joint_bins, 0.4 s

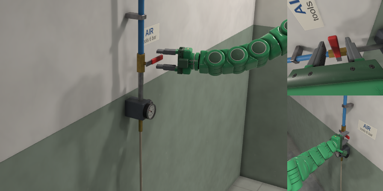R joints -19 4 29 30 -16 -12 -133, 797 129 1234, 95 30 0, 0 1 -100, 50. Camera -24 1705 1769, 46 -81 -36, -87 -49 1

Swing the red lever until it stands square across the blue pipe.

140 126 127 133 128 127 128 254
